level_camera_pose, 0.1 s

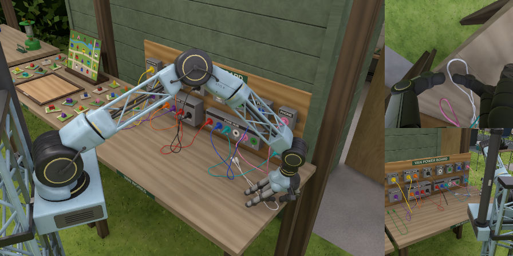R 350 969 960, -5 99 14, -100 -4 -3, 13, tips 0 -19 158, 30 123 159, 0 17 160, -30 119 162. Base. Camera 985, 0 54 84, 100 -1 0
R587742490495599514400496497013t500500500i500500500m500500500r500500500 B500500500

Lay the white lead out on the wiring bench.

R587745490496599514400496498014i500502498m500501500r500506494
